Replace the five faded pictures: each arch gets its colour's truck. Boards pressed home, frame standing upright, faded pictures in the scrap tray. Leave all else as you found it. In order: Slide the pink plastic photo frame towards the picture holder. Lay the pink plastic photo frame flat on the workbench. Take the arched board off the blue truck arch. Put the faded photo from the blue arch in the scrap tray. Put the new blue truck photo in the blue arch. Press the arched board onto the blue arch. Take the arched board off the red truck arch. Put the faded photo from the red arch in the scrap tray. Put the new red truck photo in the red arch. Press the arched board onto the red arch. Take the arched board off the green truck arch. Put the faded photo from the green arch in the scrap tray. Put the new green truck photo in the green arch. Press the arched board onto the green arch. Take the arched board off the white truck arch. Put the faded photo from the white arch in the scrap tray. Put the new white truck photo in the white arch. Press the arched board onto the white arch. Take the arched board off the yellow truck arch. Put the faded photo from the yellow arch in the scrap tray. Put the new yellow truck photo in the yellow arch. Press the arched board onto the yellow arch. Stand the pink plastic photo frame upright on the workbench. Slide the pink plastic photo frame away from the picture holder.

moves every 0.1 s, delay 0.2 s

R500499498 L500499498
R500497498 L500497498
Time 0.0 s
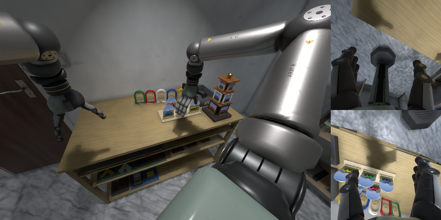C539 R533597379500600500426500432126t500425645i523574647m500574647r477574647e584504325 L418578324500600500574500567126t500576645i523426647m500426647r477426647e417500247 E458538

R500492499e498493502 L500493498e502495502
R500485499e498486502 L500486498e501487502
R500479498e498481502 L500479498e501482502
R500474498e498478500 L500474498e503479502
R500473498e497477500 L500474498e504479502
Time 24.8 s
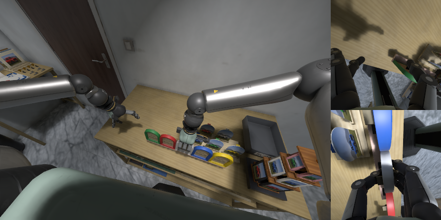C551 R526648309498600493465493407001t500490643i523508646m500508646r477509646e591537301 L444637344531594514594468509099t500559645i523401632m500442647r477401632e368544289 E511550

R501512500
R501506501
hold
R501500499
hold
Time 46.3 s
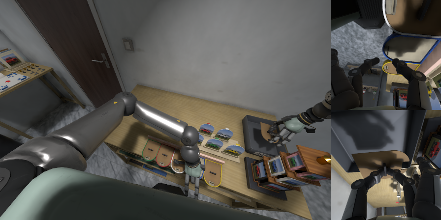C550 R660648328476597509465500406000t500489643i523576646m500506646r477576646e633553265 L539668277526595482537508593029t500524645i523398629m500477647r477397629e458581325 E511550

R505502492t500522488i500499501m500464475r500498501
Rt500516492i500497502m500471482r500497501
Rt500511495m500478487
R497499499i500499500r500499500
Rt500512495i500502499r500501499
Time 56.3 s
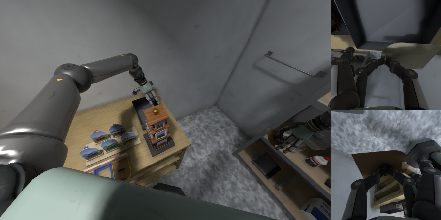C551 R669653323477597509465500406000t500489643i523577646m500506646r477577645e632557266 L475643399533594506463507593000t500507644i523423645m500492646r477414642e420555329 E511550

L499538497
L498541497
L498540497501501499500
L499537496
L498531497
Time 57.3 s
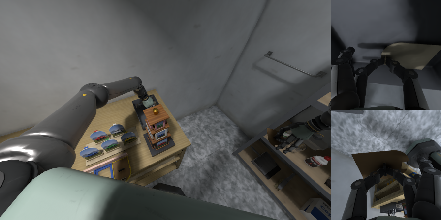C551 R669653322477597509465500406000t500489643i523577646m500506646r477577645e632557266 L475676397534594506465507594000t500507644i523423645m500492646r477414642e429573328 E511550

hold
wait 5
L499500498t500496498m500507497r500499499
Lt500501500m500501500r500499500
L499500497m500499500
L499500498r500499499
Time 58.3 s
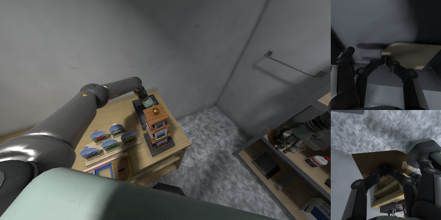C551 R669653323477597509465500406000t500489643i523577646m500506646r477577645e632557266 L475676398534594506465506594000t500507644i523423645m500492646r477414642e429574327 E511550

Lt500501500m500499500
L499499498t500502500i500498499m500499500
Lt500506500i500497499m500495500r500497499
L499497498t500510500i500487493m500491500r500491494
L499489498t500513500i500486492m500488500r500489492
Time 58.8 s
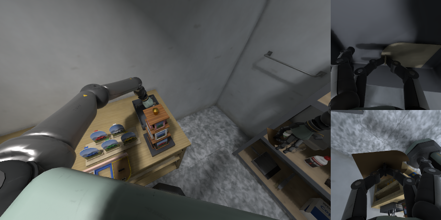C551 R669653323477597509465500406000t500489643i523577646m500506646r477577645e632557266 L475676397534594506465506594003t500510645i523422645m500490646r477414642e429574327 E511550

L498480499t500511500i500486492r500490493
L498472499i500487491r500493495
L499465498i500489492
L499460498t500502500i500494495r500495495
L499457498r500495496
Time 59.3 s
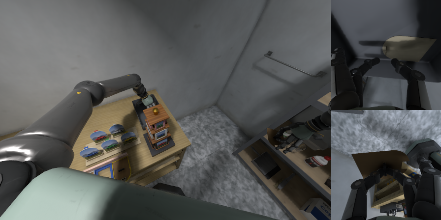C551 R669653323477597509465500406000t500489643i523577646m500506646r477577645e632557266 L475669397534594506465506594027t500523645i523405635m500478646r477403634e425570328 E511550

L499453499i500498498
L499453499
L498458499
L499469498i500497497
L498482498
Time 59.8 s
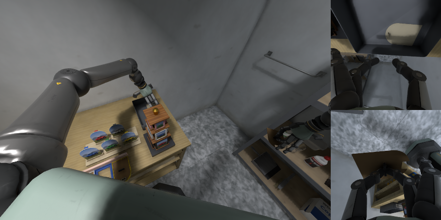C551 R669653322477597509465500406000t500489643i523577646m500506646r477577645e632557266 L475645397534594507465506593030t500524645i523399631m500477646r477397629e417557328 E511550

hold
L499500499
hold
hold
B498505507
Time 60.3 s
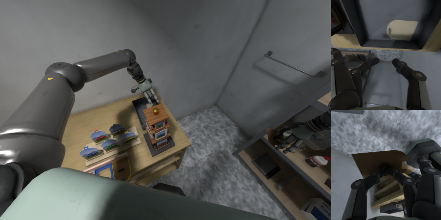C551 R669653323477597509465500406000t500489643i523577646m500506646r477577645e632557266 L475637397534594506465506594030t500524645i523400631m500477646r477397629e416553328 E511550

B496514519
B492524533
B489532545
B486540555
B484546565
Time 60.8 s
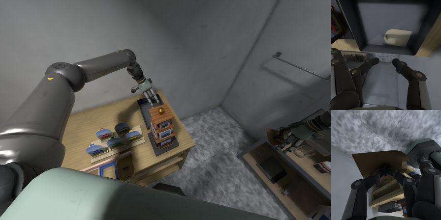C551 R667653323476597509465500406000t500489643i523577646m500506646r477577645e630556266 L473636397534594506465506594030t500524645i523400631m500477646r477397629e413553328 E511550

B482550571
B481551574
B480553575
B481551572
B482548569
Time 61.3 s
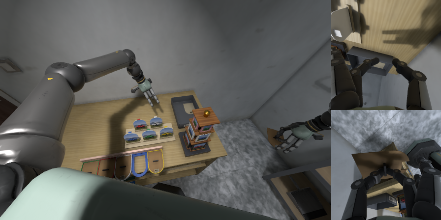C551 R669653322477597509465500406000t500489643i523577646m500506646r477577645e632556265 L474637397534594506465507594030t500524645i523400631m500477646r477397629e415553327 E511550

B484543563
B487536552
B491528540
B494520528
B497510515
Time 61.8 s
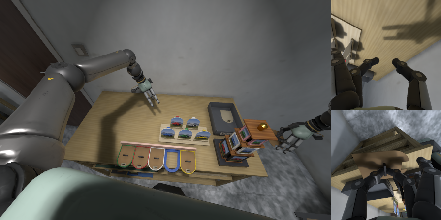C551 R670652322477597509465500406000t500489643i523577646m500506646r477577645e634557266 L475637397535593506465507594030t500524645i523400631m500477646r477397629e418553327 E511550

hold
hold
hold
hold
hold
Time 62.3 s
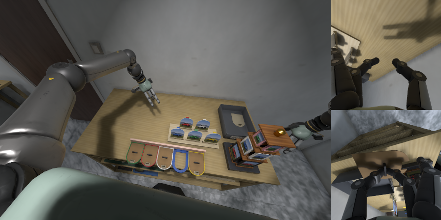C551 R669653322477597509465500406000t500489643i523577646m500506646r477577645e632557266 L475637397534594506465507594030t500524645i523400631m500477646r477397629e417553328 E511550

hold
hold
hold
L501499497
L505501490497498497500
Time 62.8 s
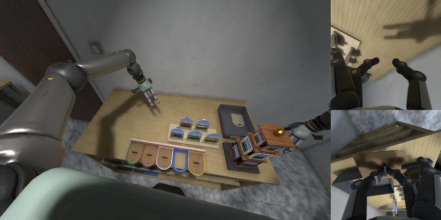C551 R669652323477597509465500406000t500489643i523577646m500506646r477577645e633557266 L475637397534594506465506594030t500524645i523400631m500477646r477397629e417553328 E511550

L511504482492496493500
L516507477486495487500
L518508474482493484500
R498498499 L519508473480492483500
L520508472478493483500
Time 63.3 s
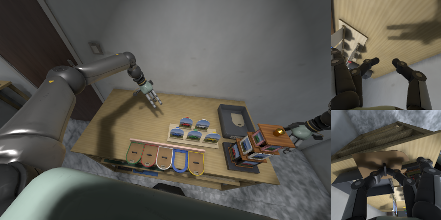C551 R669652323477597509465500406000t500489643i523577646m500506646r477577645e632557266 L480638391544590497462521590030t500524645i523400631m500477646r477397629e415557327 E511550

L520508472477494484500
L521509471476495485500
L521509471475496486500e532518504
L521509471474497487500e536515503
L521508471474498488500e540517501
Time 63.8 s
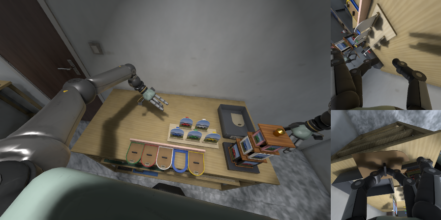C551 R669652323477597509465500406000t500489643i523577646m500506646r477577645e632557266 L492643376569566472465565567030t500524645i523400631m500477646r477397629e421569327 E511550

L521508471475499488500
L522508471475500488500
L521508471475501489500
L519507471481501493500
L517506474489501496500
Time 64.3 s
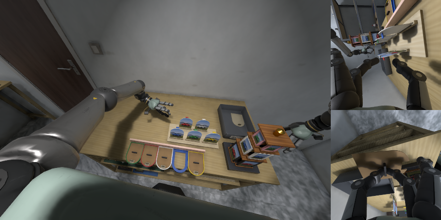C551 R669652323477597509465500406000t500489643i523577646m500506646r477577645e632557266 L504648361582530451481595526030t500524645i523400631m500477646r477397629e439579327 E511550

L510502484
hold
L498499498
hold
L500499497t500498500i500498498m500501500
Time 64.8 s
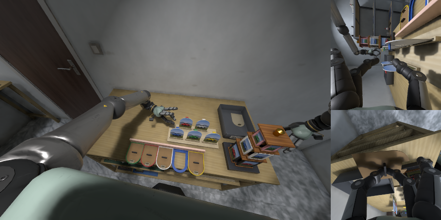C551 R669652323477597509465500406000t500489643i523577646m500506646r477577645e632557266 L511650352582514445488599508030t500524645i523400631m500477646r477397629e444586324 E511550

L504502490500499499500t500495500m500504500
L508505481500498499500e499509496
L508506477500498500500t500495500m500504500e496511495
L506505479t500495500m500504500e491511494
L506503484t500495500m500504500e492509495
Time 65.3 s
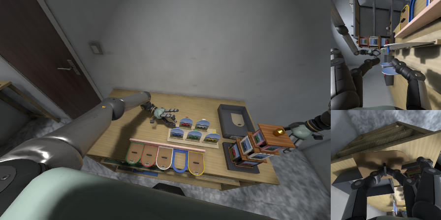C551 R669652323477597509465500406000t500489643i523577646m500506646r477577645e632557266 L513652348583514446489599508024t500521645i523400632m500479646r477397629e442588323 E511550

L506500490t500495500m500504500e497505497
L504499495t500495500m500504500e500502499
Lt500495500m500504500e502500500
Lt500495500m500504500
Lt500495500m500504500
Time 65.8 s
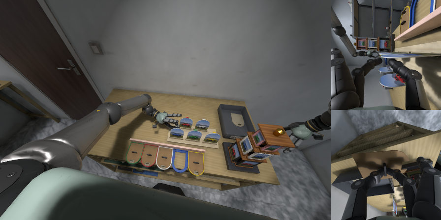C551 R669652323477597509465500406000t500489643i523577646m500506646r477577645e632557267 L517654342584514447488599508013t500515645i523400632m500485646r477397629e438593321 E511550

Lt500495500m500504500
Lt500495500m500504500
Lt500496500m500504500
Lt500499499m500502499
Lt500496498i500498498m500507497r500502501
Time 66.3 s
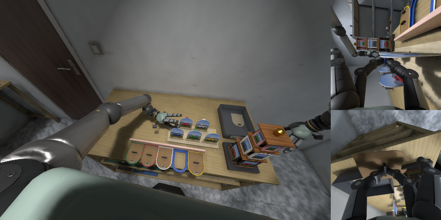C551 R669652323477597509465500406000t500489643i523577646m500506646r477577645e632556266 L517654342584514447488599508002t500509645i523400632m500490647r477397629e438593321 E511550

L499498498t500493496i500502501m500511494r500505504
L499495498t500492496i500505504m500512494r500506505
L499491498t500492496i500506505m500512495r500506505e493498499
L499488498i500505503r500506505e486498499
L498485498i500503502r500506505e483498499
L498483498r500507505e482497499
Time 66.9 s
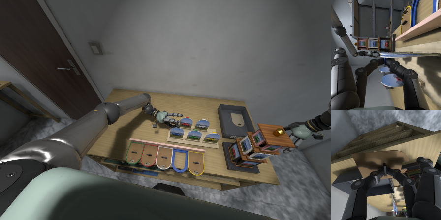C551 R669652323477597509465500406000t500489643i523577646m500506646r477577645e632557266 L517651342584514447488599508000t500508644i523408638m500491646r477404634e436593321 E511550

L498482498i500505503r500507504e484497499
L499487498e492498499
Lr500505503e500499500
Li500504502r500507504
hold
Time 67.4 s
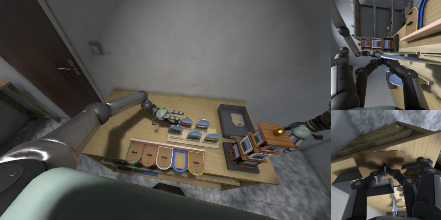C551 R669652323477597509465500406000t500489643i523577646m500506646r477577645e632557267 L517644342584514447488599508000t500507644i523414641m500491646r477413641e427592320 E511550

L497497498i500504502r500504502
L488489495504500499500
L478480490509500499500t500493497i500503502r500502501
L472475481515501500500
L472473473521502500500
